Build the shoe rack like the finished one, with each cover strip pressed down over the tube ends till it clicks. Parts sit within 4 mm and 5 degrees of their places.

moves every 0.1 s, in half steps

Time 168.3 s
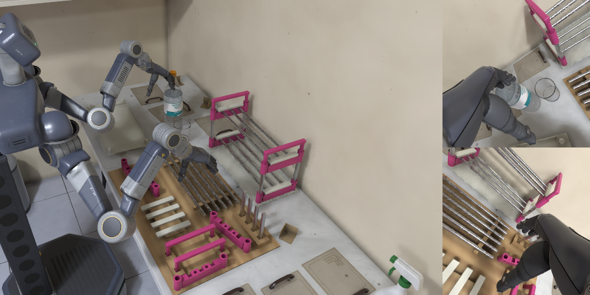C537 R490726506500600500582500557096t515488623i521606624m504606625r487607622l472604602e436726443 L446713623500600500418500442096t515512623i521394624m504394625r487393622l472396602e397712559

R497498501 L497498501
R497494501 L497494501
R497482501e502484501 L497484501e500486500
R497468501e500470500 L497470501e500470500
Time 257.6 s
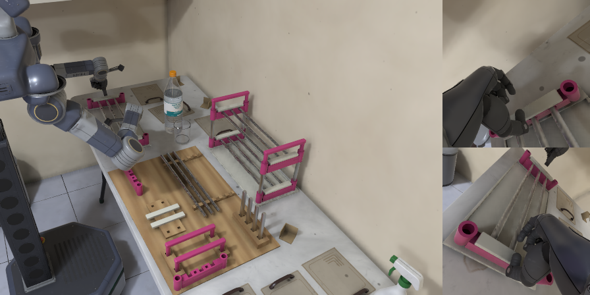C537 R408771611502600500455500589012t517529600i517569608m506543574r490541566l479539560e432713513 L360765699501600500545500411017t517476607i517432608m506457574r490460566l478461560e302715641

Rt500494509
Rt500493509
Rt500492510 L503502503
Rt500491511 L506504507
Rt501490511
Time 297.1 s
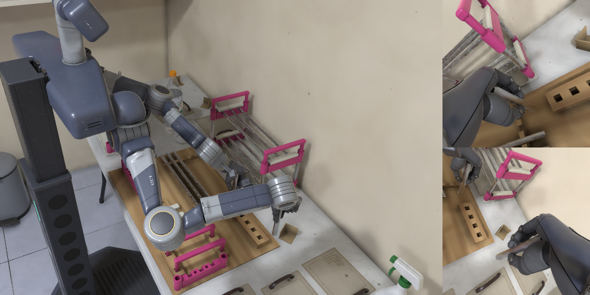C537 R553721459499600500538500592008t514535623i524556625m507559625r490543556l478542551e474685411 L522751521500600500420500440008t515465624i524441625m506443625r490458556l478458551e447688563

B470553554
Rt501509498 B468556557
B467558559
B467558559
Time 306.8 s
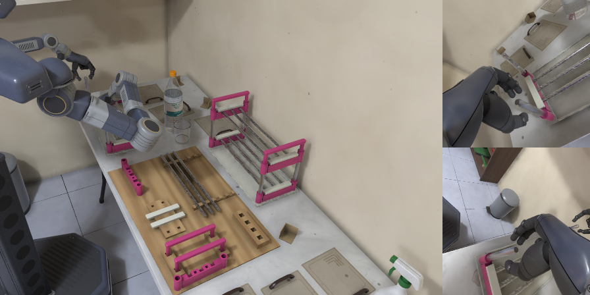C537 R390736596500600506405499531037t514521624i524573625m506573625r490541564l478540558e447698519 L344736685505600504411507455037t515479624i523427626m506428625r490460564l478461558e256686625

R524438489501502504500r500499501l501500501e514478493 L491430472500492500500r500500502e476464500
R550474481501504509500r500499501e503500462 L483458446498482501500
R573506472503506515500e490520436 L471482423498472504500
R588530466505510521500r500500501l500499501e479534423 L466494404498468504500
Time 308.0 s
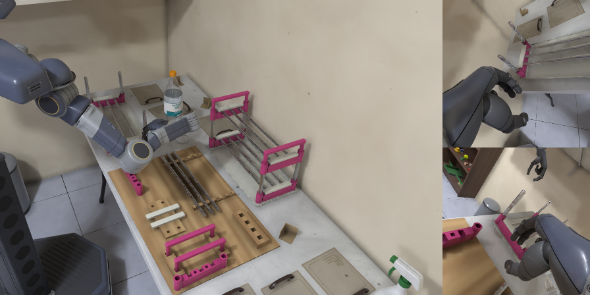C537 R443750577469594516416465542037t514521624i524573625m506573625r490540566l478539560e441704498 L326728635500600501453501412037t515479624i523427626m506428625r490460566l478461559e234686607

R540540485499500498500e508496519 L496504491498498501500
R517524493
hold
hold
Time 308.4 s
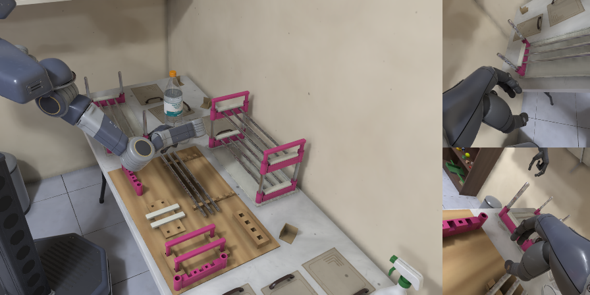C537 R447755576469594516416466542037t514521624i524573625m506573625r490540566l478539560e442704500 L325729635500600500454500411037t515479624i523427626m506428625r490460566l478461559e234687606

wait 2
R499500498
hold
L497502499
hold
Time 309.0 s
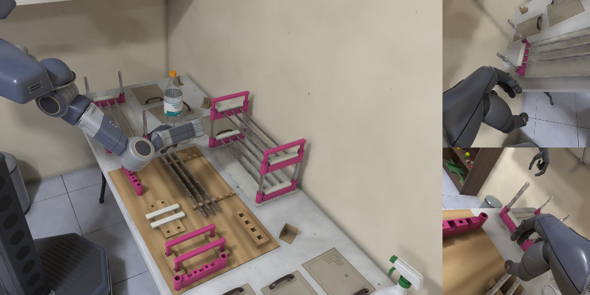C537 R447755576470594516416466542037t514521624i524573625m506573625r490540566l478539560e442704500 L325729635500600500453500412037t515479624i523427626m506428625r490460566l478461559e234687606

hold
hold
B499498497
B497490489
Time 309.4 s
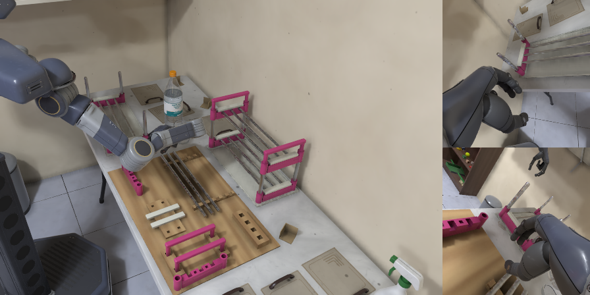C537 R447755576470594516416466542037t514521624i524573625m506573625r490540566l478539560e442704500 L326729635500600500453500412037t515479624i523427626m506428625r490460566l478461559e235687606

L501498497 B494479478
B490468466
B486458456
B483450447
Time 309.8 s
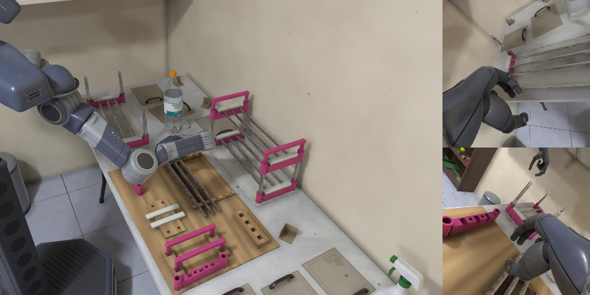C537 R461755554472594518420466550037t514521624i524573625m506573625r490540566l478539560e449704479 L346729625500600500445500417037t515479624i523427626m506428625r490460566l478461559e253687605

B481445440
B479441436
B478439434
B478439433
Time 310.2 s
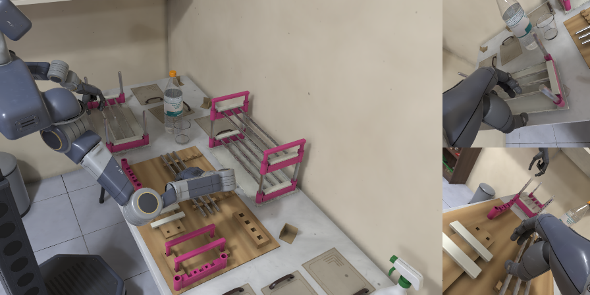C537 R482755507475594523431466564037t514521624i524573625m506573625r490540566l478539560e456704436 L383729598500600500430500428037t515479624i523427626m506428625r490460566l478461559e287687597

B478441434
B480444439
B482449445
B486457453
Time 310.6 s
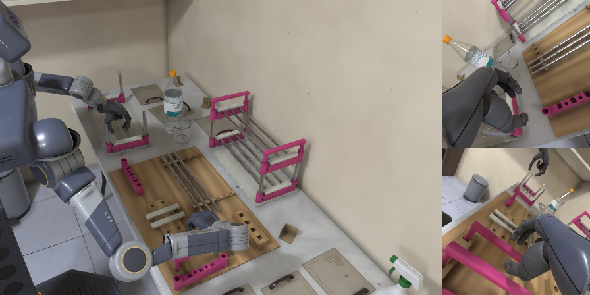C537 R494755458480594528445466576037t514521624i524573625m506573625r490540566l478539560e455704393 L413729565499600500418500443037t515479624i523427626m506428625r490460566l478461559e319687583

B489466463
B492476474
B496487485
hold
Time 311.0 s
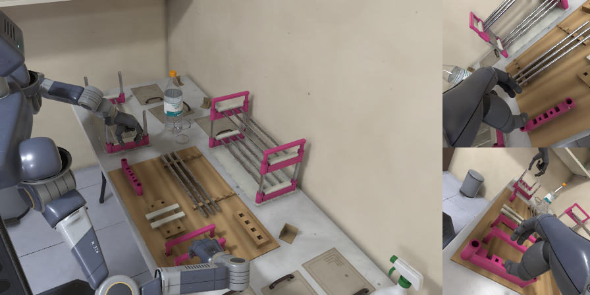C537 R496755435483594530451466580037t514521624i524573625m506573625r490540566l478539560e452704374 L425729549499600501413500450037t515479624i523427626m506428625r490460566l478461559e333687574

hold
hold
hold
hold
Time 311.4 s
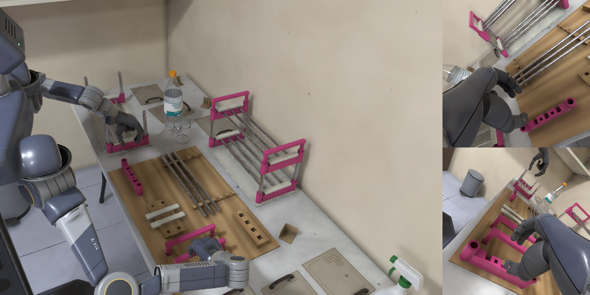C537 R496755436483594529451466581037t514521624i524573625m506573625r490540566l478539560e452704374 L425729551500600500413500450037t515479624i523427626m506428625r490460566l478461559e333687575

hold
hold
hold
hold
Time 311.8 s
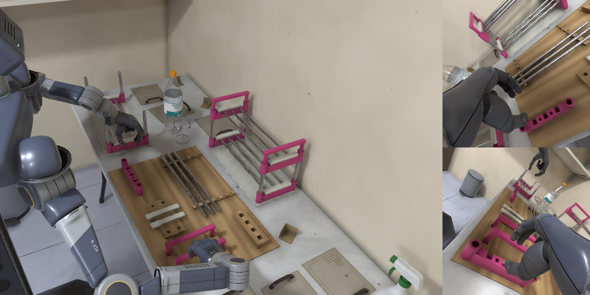C537 R496755435483594529451466580037t514521624i524573625m506573625r490540566l478539560e452704374 L425729550500600500413500450037t515479624i523427626m506428625r490460566l478461559e333687575

R495520507 L496526500
R492542514500498500500 L495556502
R491548516 L493582506500498500500
R493540512 L492598508e475538472
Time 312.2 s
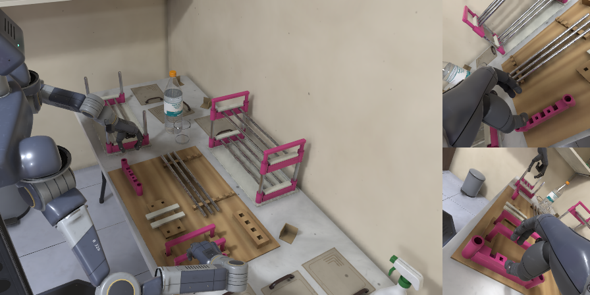C537 R495761438482594529451466580037t514521624i524573625m506573625r490540566l478539560e452707377 L425737550499600500413500450037t515479624i523427626m506428625r490460566l478461559e330692571

R495522507 L491604505499498497500e478536471
L491600505
R498500499 L492582503
L495558502
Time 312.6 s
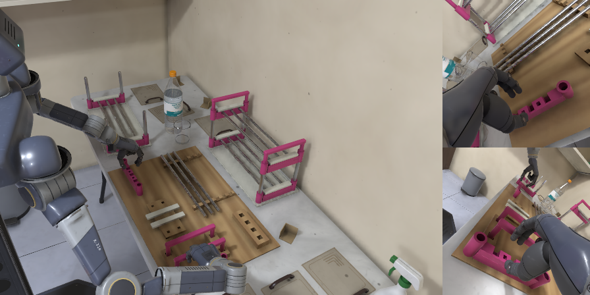C537 R495765439482594529451466580037t514521624i524573625m506573625r490540566l478539560e452708378 L423759552500600500414500449037t515479624i523427626m506428625r490460566l478461559e326699565

L497530501
hold
hold
hold
hold
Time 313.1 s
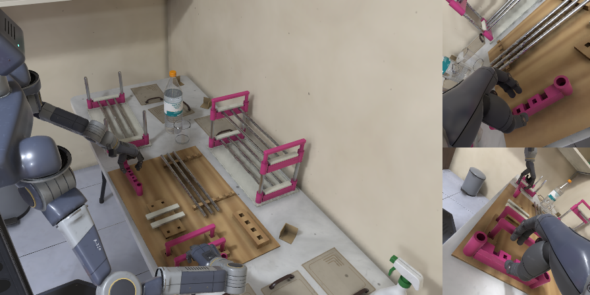C537 R495765439482594529451466580037t514521624i524573625m506573625r490540566l478539560e452708378 L423765552500600500414500449037t515479624i523427626m506428625r490460566l478461559e326701564

R498522499t501503500i500497500m500497500 L496526498t500496500i500505500m500504500
R499544497t501504500i500496500m500496500 L496552498t500495500i500506500m500505500
R498546499i500496500 L498554499499498502500i500506500m500505500
R500532500t500503500i500496500m500496500 L498538499t500496500i500506500m500505500
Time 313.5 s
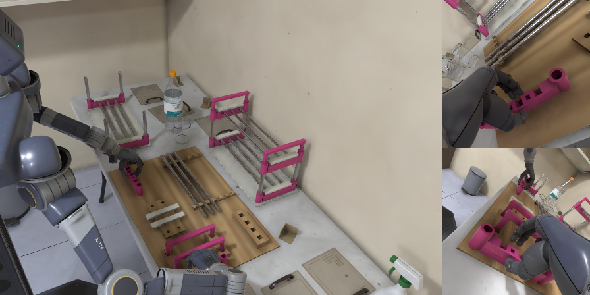C537 R495772439482594529451466580030t515524624i524569625m506569625r490540566l478539560e453709381 L423773552500600500414500448028t515475624i523433626m506432625r490460566l478461559e326705561

R498516499i500496500m500496500e510496507 L496520498500500500500t500496500i500506500m500505500
R498504499500500500500t500503500i500496500m500496500e508494501 Li500506500m500505500
Ri500496500m500496500 L498498499t500496500i500501500m500505500
Rt500503500i500496500m500496500 Lt500501500m500505500
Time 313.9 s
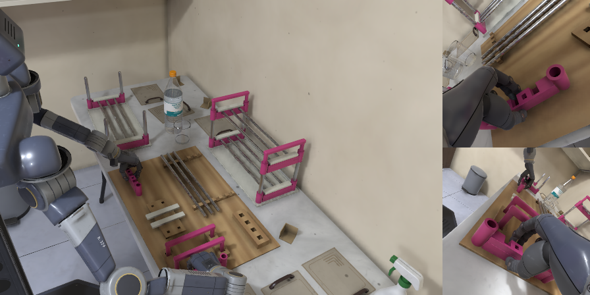C537 R495774439482594529451466580023t515527624i524565625m506565625r490540566l478539560e454709382 L423776552500600500414499448020t515473624i524438626m506437626r490460566l478461559e326706560

Rt500503500i500496500m500496500 Lt500497499i500504499m500501499
Ri500499500m500499500 Lt501489497i499508498m500504497r500500498l501500499
Rt501510497i499496498m500496498r500500498l501501498 Lt502480494i499511496m500507496r500500497l501500497
Rt501517495i498493497m500493497r500500497 Lt502479493i498511496m500508496
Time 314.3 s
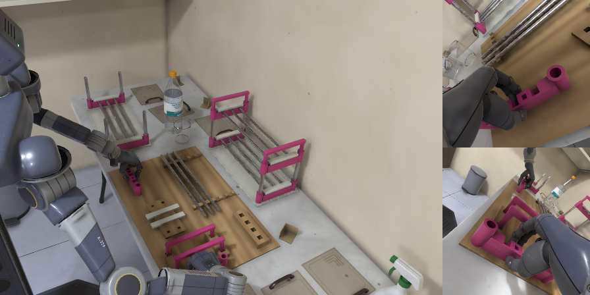C537 R495774439482594529451466580020t515528624i524563625m506563625r490541565l479539559e454709382 L423776552500600500414499448017t515471624i524440625m506439625r490460564l479461557e326706560

Rt501519494i498491497m500492496l501500497 Lt502480494m500508497r500500497
R498498499i499491498m499491497r500500497l501500497 L500494500r500500497l500500498
Rr500500497 L502470501500502500500l500500498e505482518
Rr500500497l500500498 L506444507500506500500r500500497l500499498
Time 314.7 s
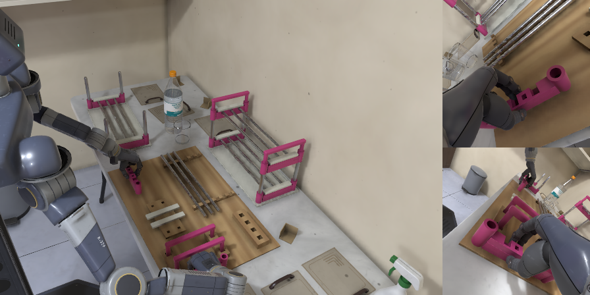C537 R495774439482594529451466580018t515529624i524562625m506562625r490540561l479540556e454709382 L423772552500600499414499449017t515471624i524440625m507439625r490460561l479460555e326704562

Rr500500497l500500498 L520426524500516500500
R498494499 L537418540500528500500r500499497l500499498
R498474499r500501497l500501498 L545416552500534500500
R497450501 L541418561500534500500e543366562
